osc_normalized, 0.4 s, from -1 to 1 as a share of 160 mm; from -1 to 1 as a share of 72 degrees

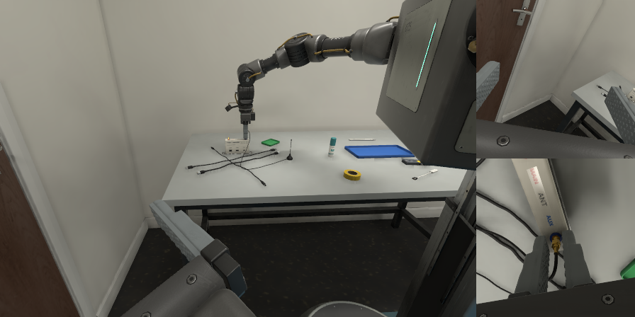R 609 -464 894, -1 -1 -100, 32 -95 0, 15. L 413 483 1109, 86 -50 -7, -48 -85 19, 110. Camera 282 544 1232, 31 -86 -40, -94 -34 -1

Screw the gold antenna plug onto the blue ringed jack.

[-0.002, -0.001, -0.001, -0.001, 0.001, 0.423, 0.72, 0.000, 0.000, 0.000, 0.000, 0.000, 0.000, -1.00]
